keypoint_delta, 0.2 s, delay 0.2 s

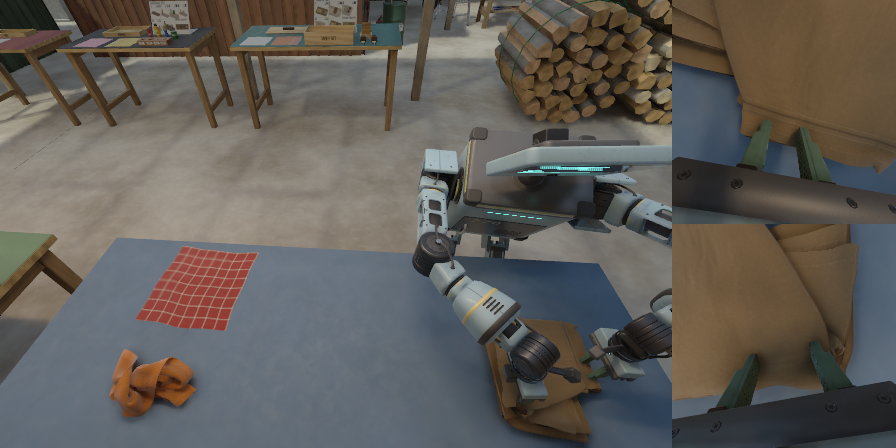R 443 876 249, 23 97 0, -5 1 -100, 60. L 650 887 292, -11 99 -1, 6 1 100, 30. Base. Camera 1736, -3 72 69, 100 4 0

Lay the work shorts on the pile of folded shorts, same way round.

R498478505500500500500499500 L503478496504500524495500477 B500500500
